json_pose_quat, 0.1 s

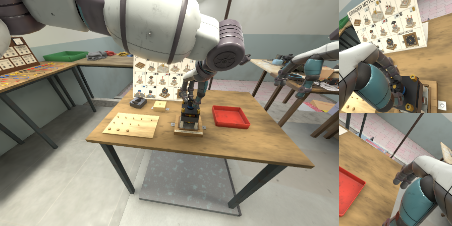R 727 -451 218, -1 0 -100, 100 -5 -1, 90, tips 22 3 153, 34 113 155, 9 113 154. L 694 -61 154, 0 1 -100, -87 -50 0, 24, tips 22 -35 153, 34 -79 155, 8 -80 154. Base. Head 4 38. Camera 265 4 418, 79 6 -61, 7 -100 0
{"right": {"position": [0.727, -0.451, 0.218], "rotation": [0.003, -0.725, -0.688, 0.003], "gripper": 0.090, "thumb": [0.022, 0.003, 0.153], "index": [0.034, 0.113, 0.155], "middle": [0.009, 0.113, 0.154]}, "left": {"position": [0.694, -0.061, 0.154], "rotation": [0.002, -0.866, 0.501, 0.004], "gripper": 0.024, "thumb": [0.022, -0.035, 0.153], "index": [0.034, -0.079, 0.155], "middle": [0.008, -0.080, 0.154]}, "base": [0.000, 0.000, 0.000], "head": [0.075, 0.661]}

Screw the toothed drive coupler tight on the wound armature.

{"right": {"position": [0.727, -0.449, 0.219], "rotation": [0.003, -0.725, -0.688, 0.004], "index": [0.034, 0.114, 0.155]}, "left": {"position": [0.693, -0.058, 0.155], "rotation": [-0.003, -0.718, 0.696, 0.000], "gripper": 0.009, "thumb": [0.023, -0.050, 0.148], "index": [0.032, -0.069, 0.152], "middle": [0.009, -0.072, 0.151]}}
